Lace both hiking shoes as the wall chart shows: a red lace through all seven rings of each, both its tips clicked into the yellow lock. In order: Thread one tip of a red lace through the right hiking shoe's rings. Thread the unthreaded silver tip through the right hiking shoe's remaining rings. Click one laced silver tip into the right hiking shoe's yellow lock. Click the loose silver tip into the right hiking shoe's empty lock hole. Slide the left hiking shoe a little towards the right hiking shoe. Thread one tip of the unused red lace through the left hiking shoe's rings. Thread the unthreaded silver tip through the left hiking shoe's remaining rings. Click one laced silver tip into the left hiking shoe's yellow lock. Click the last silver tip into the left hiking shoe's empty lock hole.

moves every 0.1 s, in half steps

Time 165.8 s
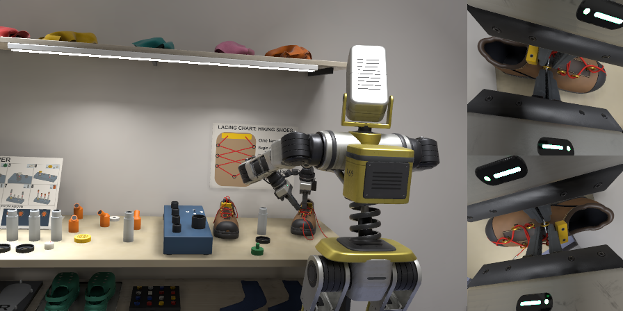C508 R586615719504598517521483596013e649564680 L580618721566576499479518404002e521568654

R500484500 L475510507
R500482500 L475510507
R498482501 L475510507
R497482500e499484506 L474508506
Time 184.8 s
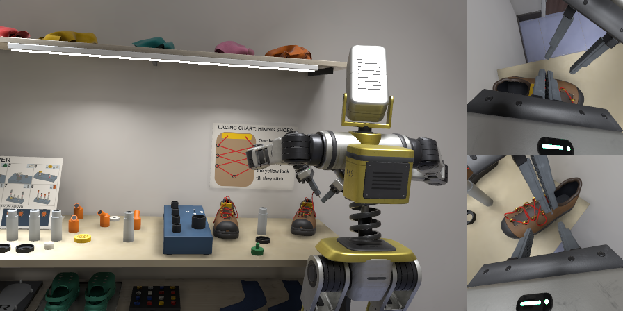C508 R605603709454576546559488580050e701563669 L599599718553585495475510404004e529554662

R488498494496554508500 L482508532503496549500
R486500498496554508500 L486508527505496545500
R480500501496554508500 L487508518504496540500
R473502508498552507500 L489512512503496533500
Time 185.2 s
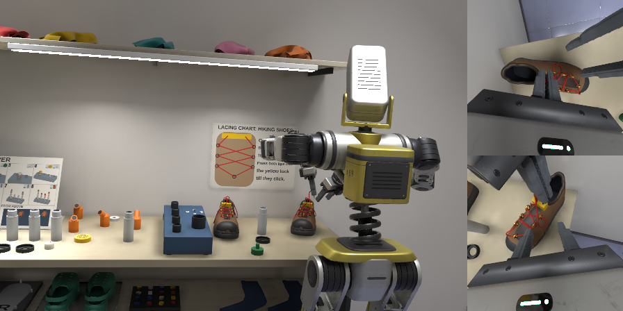C508 R602602709472575559587494549050e689569673 L596601724522598498475504403004e542546666

R470506517501552507500 L491514507503498526500
R467508519501554507500 L491516505502498524500
R470508517499550508500e417516508 L494514502502498522500
R482506509499530506500 L498508501501500514500
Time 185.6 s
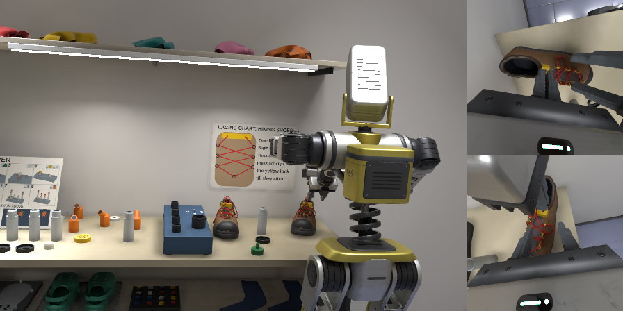C508 R595604712493575566599500512050e670575675 L594605725503600500476500403004e550544667

hold
L500500500500500500500
hold
hold
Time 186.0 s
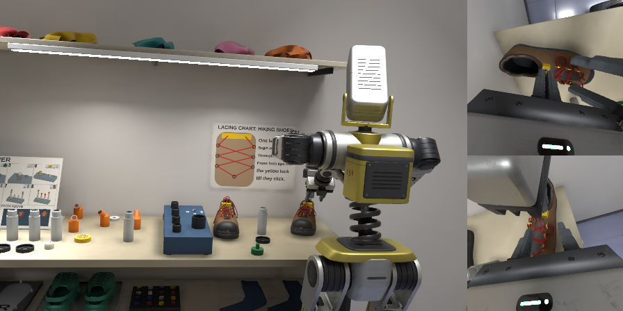C508 R594604713495574567600500508050e668575675 L594605725500600500476500403004e551544667

hold
L499506498
L496512498
L497516500
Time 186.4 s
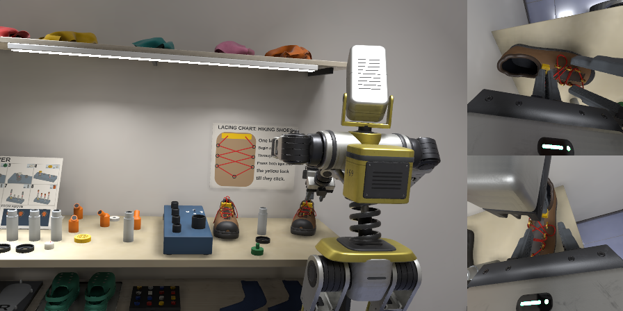C508 R594604713495574567600500508050e668575675 L593607725501600500476500403004e551545667

L500514500
L500510500
hold
hold
L500510500
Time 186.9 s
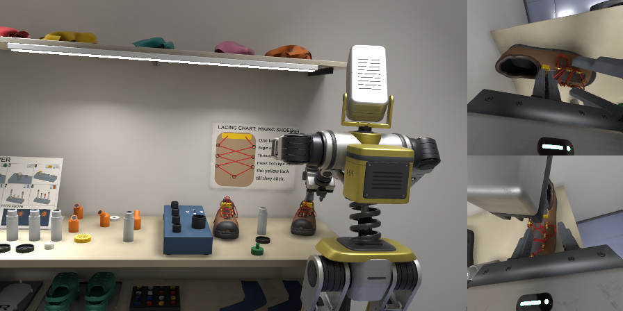C508 R594604713495574567600500508050e668575675 L593608725500600500476500403004e551546667

L500514500
L500516500
L500518500
L500518500
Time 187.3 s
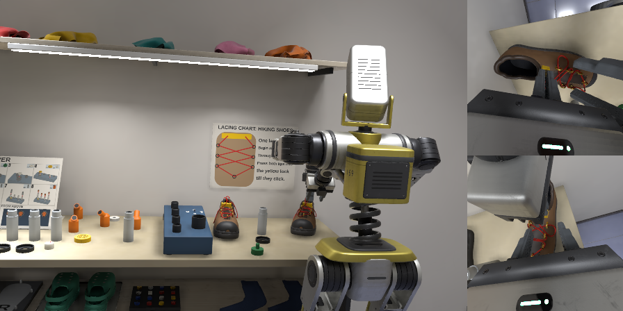C508 R594604713495574567600500508050e668575675 L593609725501600500476500403004e551547667

Le504500502
hold
hold
L500506500500500500512
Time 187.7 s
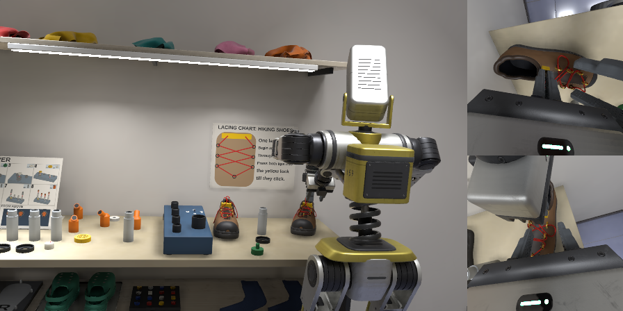C508 R594604713495574567600500508050e668575675 L593609725500600500476500403004e551546667

L500504500
L500500500
R500494500500498500500 L500492500
R505482496496484498500 L500472500
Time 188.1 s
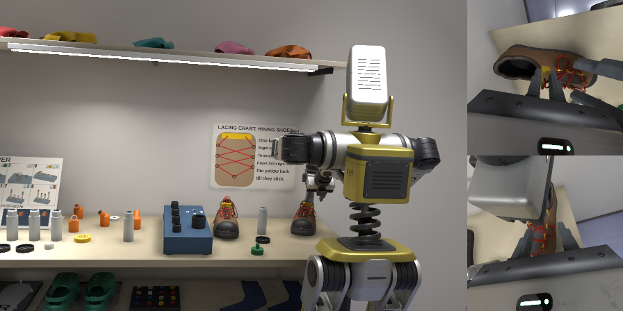C508 R594604713494574566600500508050e668575675 L593609725500600500476500403016e551546667

R509468493490470497540 L498448497500498500540
R510460490488464497540 L489428483500492497540
R511460488488460497540 L478422466498486494540e431456497
R514458486485454494517 L469432455497484493540
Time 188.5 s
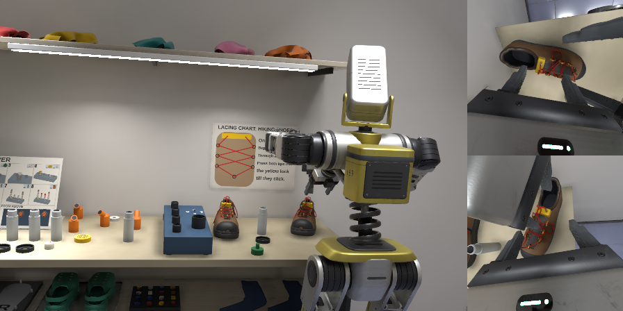C508 R597596711480580556594500534092e677570677 L591595721503600500482501402084e542539667

R520454484485450491500 L466446448498486494516
R529458479484446490500 L460462440498486494500
R545466479486444486500 L445478434498486497500
R564476477487444480500 L425492432497488502500
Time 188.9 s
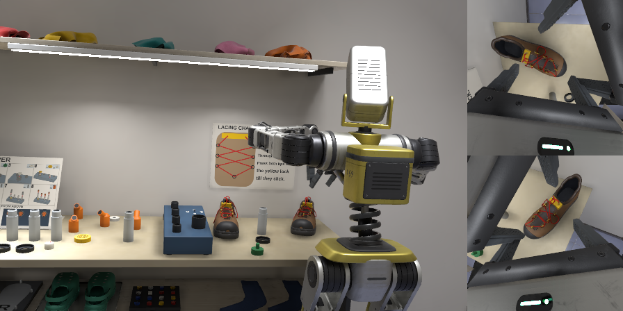C508 R597587703463587533570503572108e686563677 L589584709514599502497503400097e525535663

R586484480490446475500e564462484 L409504427493494508500
R558490457489440480500 L449496426498494497500
R553496455492440481500 L451498426499490496500
R552500456492440481500 L451502426499488496500
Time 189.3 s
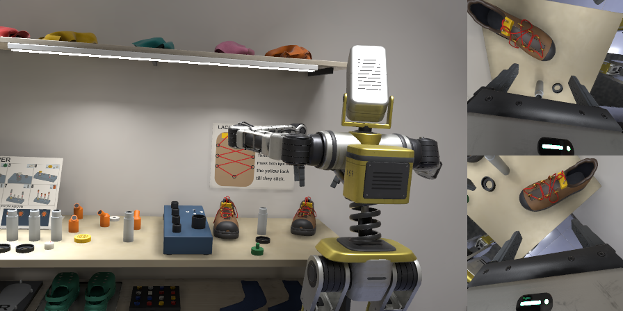C508 R612584698467593515539499592100e697556674 L574584695512599501504501400100e506536652

R550500457494440479500 L453502428498488494500
R550500457498440478500 L453502428498488494500
R547502460499444480500 L456502432499488496500e443500435
R530502473500464487500 L473500457500492497500e466496458
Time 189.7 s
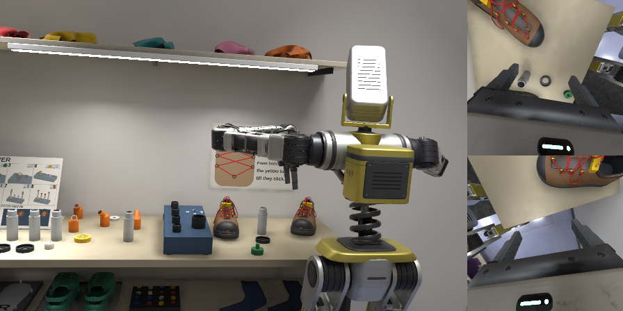C508 R624584687481598498489500599100e701553672 L563584677517599503515501401100e492537638

hold
L500502500
hold
hold
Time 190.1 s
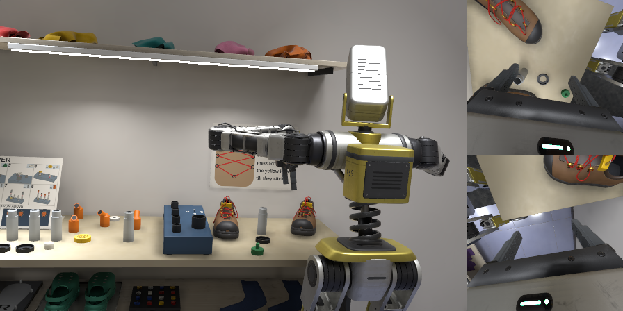C508 R626584686483599497483500599100e702553672 L562584676517599503516501401100e491536636

hold
hold
hold
hold
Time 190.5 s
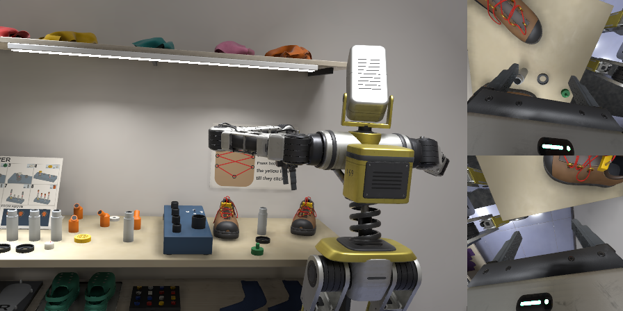C508 R626584686483599497484500599100e701553672 L562584675517599503516500401100e491536636

hold
hold
hold
hold
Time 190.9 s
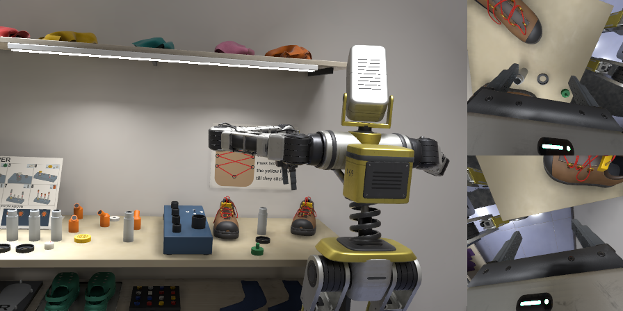C508 R626584686483599497484500599100e701553672 L562584675517599503516500401100e491536636

done
